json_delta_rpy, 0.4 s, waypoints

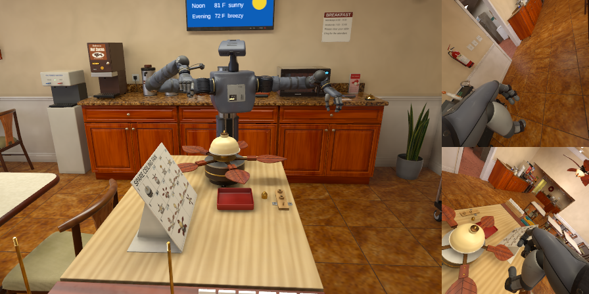R 519 -369 1175, 17 0 -98, 98 1 17, 29, tips 16 16 107, 16 77 108, 6 44 74, -10 40 66, -22 39 59. L 513 476 1064, 9 4 -100, -92 -37 -9, 42, tips 15 -18 124, 24 -75 125, 6 -75 126, -10 -40 66, -22 -39 60. Base. Camera 2085 -605 1437, -92 23 -32, 25 97 -1

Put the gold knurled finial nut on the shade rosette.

{"right": {"position": {"x": -0.3, "y": -1.0, "z": -0.8}, "thumb": {"thumb_x": -0.1, "thumb_y": 0.0, "thumb_z": 0.0}, "index": {"index_x": 0.0, "index_y": -0.1, "index_z": 0.0}, "middle": {"middle_x": 0.0, "middle_y": 0.1, "middle_z": -0.6}, "ring": {"ring_x": 0.0, "ring_y": 0.1, "ring_z": 0.0}, "little": {"little_x": 0.0, "little_y": 0.1, "little_z": 0.0}}, "left": {"position": {"x": 0.5, "y": -1.0, "z": -0.4}, "thumb": {"thumb_x": 0.1, "thumb_y": 0.1, "thumb_z": 0.0}, "index": {"index_x": 0.0, "index_y": -0.9, "index_z": 0.2}, "middle": {"middle_x": 0.0, "middle_y": 0.1, "middle_z": 0.1}, "ring": {"ring_x": -0.1, "ring_y": -0.1, "ring_z": -0.4}, "little": {"little_x": 0.3, "little_y": 0.0, "little_z": 0.2}}, "base": {"forward": 0.0, "left": 0.0, "turn_left": -3.8}}
